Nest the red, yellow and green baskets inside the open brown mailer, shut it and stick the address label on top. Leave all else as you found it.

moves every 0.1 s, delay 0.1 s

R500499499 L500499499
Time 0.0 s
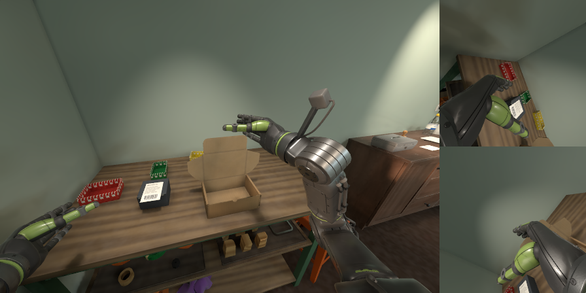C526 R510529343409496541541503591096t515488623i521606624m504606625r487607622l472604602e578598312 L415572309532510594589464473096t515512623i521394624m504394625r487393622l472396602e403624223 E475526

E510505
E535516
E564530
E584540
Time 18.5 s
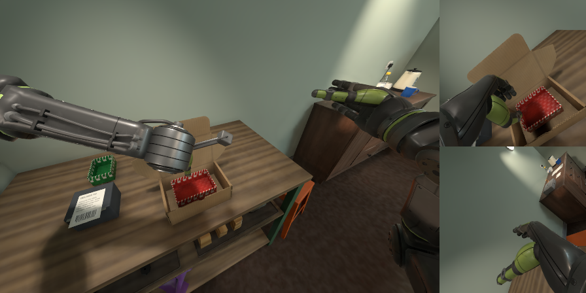C538 R560523329434496575575503566096t515488623i521606624m504606625r487607622l472604602e608592272 L473576324497598518534518408036t515479624i521427626m504428625r488427621l473425609e410514286 E500537

L484449506502503501500e481489476
L482451510502503502500e483492479
L480453516503503502500e485496482
L479457522503503502500e487500487
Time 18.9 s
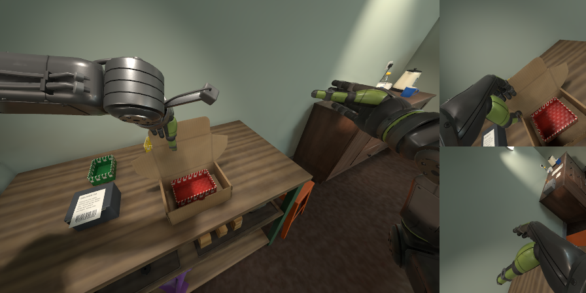C538 R560524329434497575575503566096t515488623i521606624m504606625r487607622l472604602e608592272 L466555328496598521530521407036t515479624i521427626m504428625r488427621l473425609e402509276 E500537

L476465529503504502500e488504492
L474474536503505502500e489507496
L473487541503505501500e490511501
L472498543503504501500
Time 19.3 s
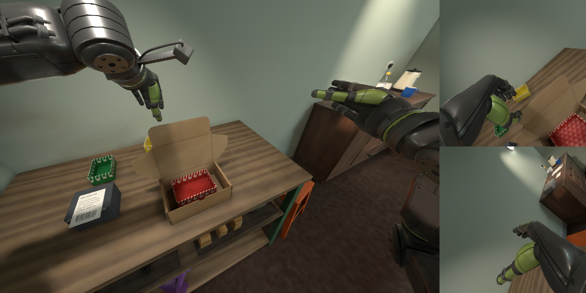C538 R560523329434497575575503566096t515488623i521606624m504606625r487607622l472604602e608592272 L455541343495597524523525406036t515479624i521427626m504428625r488427621l473425609e396510272 E500537

L473509543503504501500
L475517542503504501500
L477524539502504501500
L478529537502504501500e496519509
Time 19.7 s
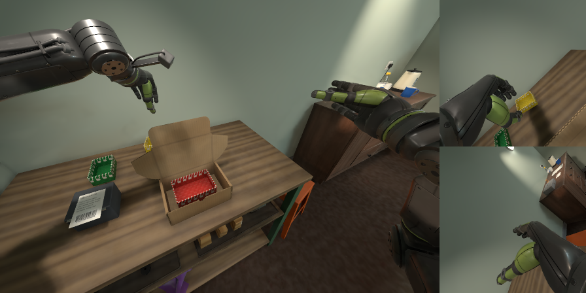C538 R560524329434497575575503566096t515488623i521606624m504606625r487607622l472604602e608592272 L444546362495596527517528405036t515479624i521427626m504428625r488427621l473425609e393518275 E500537

L478534535502504501500e496519508
L479536532502504500500e496521509
L480539529502504500500e497522509
L480541526502503500500e498522509
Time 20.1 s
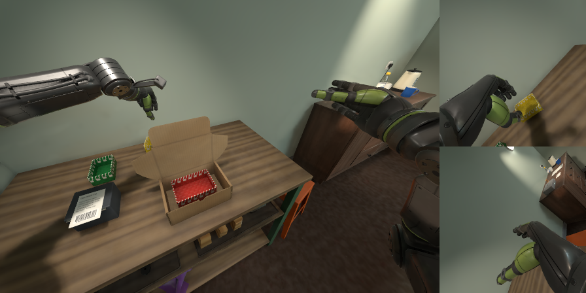C538 R560523329434497575575503566096t515488623i521606624m504606625r487607622l472604602e608592272 L435561377496596529511530405036t515479624i521427626m504428625r488427621l473425609e391526279 E500537

L480543523502503500500e498523509
L481544521502504500500e498523508
L481546518501504500500e499523507
L480546515501503500500e500523507
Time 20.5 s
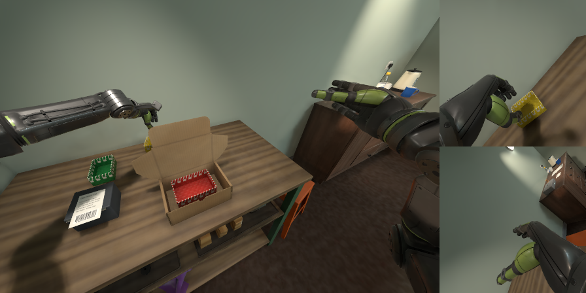C538 R560523329434497575575503566096t515488623i521606624m504606625r487607622l472604602e609592272 L425583389498595531505531405036t515479624i521427626m504428625r488427621l473425609e391538283 E500537

L480547512502503500500e499524505
L482544508502503499500
L488527504
hold
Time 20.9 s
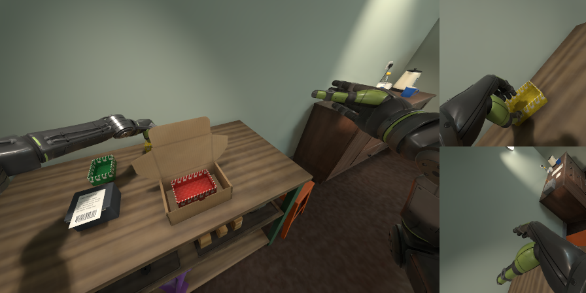C538 R560524328434497575575503566096t515488623i521606624m504606625r487607622l472604602e609592272 L418600393500595532501532405036t515479624i521427626m504428625r488427621l473425609e390546285 E500537

hold
hold
hold
hold
L501499499
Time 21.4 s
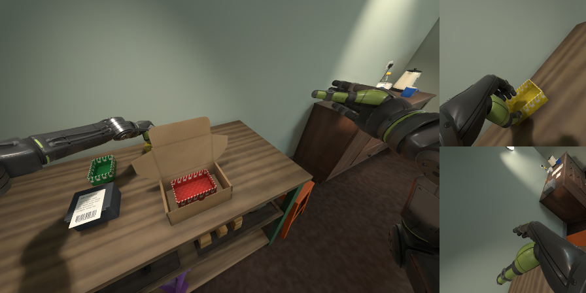C538 R560524329434497575575503566096t515488623i521606624m504606625r487607622l472604602e609592272 L418601393500594533501533406036t515479624i521427626m504428625r488427621l473425609e390547285 E500537

L502499498
hold
hold
hold
L498510507500499501500t500495500i500505500m500505500r500504500l500505500
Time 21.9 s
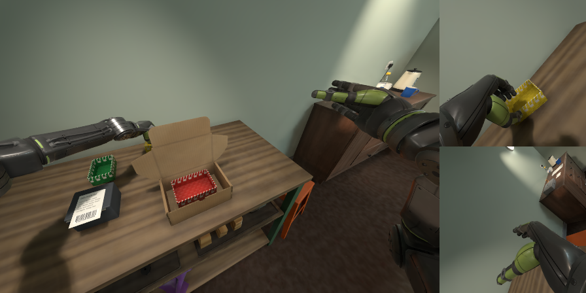C538 R560524329434497575575503566096t515488623i521606624m504606625r487607622l472604602e609592272 L418601393500594533501533406036t515479624i521427626m504428625r488427621l473425609e390547285 E500537

L497521515
L498525515499498500500i500506500m500505500r500504500l500505500
L498522511500498500500t500496500i500506500m500505500r500504500l500505500
L499520505t500496500i500506500m500505500r500504500l500505500
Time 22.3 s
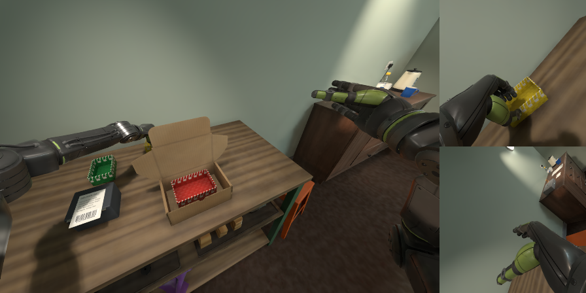C538 R560524329434497575575503566096t515488623i521606624m504606625r487607622l472604602e609592272 L417608398499595532503532405027t515474624i521432626m504433625r488431621l473430609e395552289 E500537

L499517500i500506500m500505500r500504500l500505500
L500510499t500496500i500506500m500505500r500504500l500505500
L500503499t500496500i500506500m500505500r500504500l500505500
Lt500496500i500506500m500505500r500504500l500505500
